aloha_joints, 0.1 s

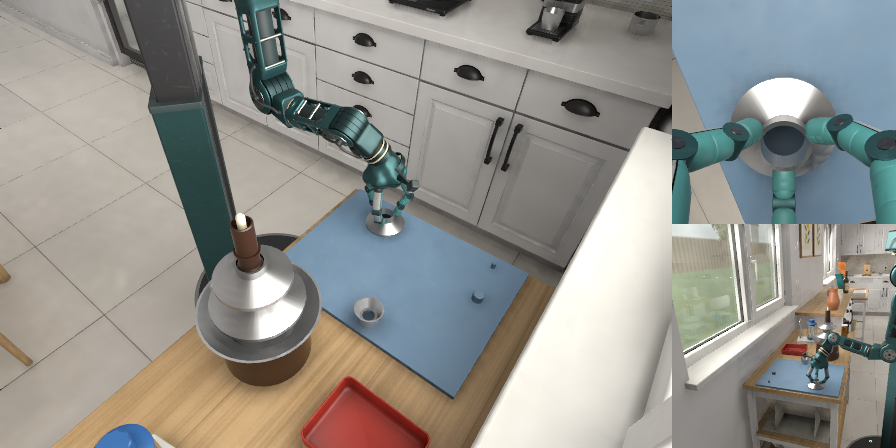R joints 60 -2 105 32 -71 122, 307 -283 48, 6 -13 -99, -99 11 -7, 35, tips 0 -26 152, 23 13 152, -20 12 150. Torso joints 716. Base. Camera 29 -981 750, 16 69 -71, 98 -22 0
[1.041, -0.041, 1.833, 0.559, -1.240, 2.137, 0.23, 0.000, -0.026, 0.152, 0.023, 0.013, 0.152, -0.020, 0.012, 0.150, 0.716, 0.000, 0.000, 0.000]

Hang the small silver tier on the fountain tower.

[1.041, -0.041, 1.836, 0.559, -1.243, 2.139, 0.13, 0.000, -0.012, 0.146, 0.004, 0.001, 0.142, -0.006, 0.004, 0.143, 0.716, 0.000, 0.000, 0.000]
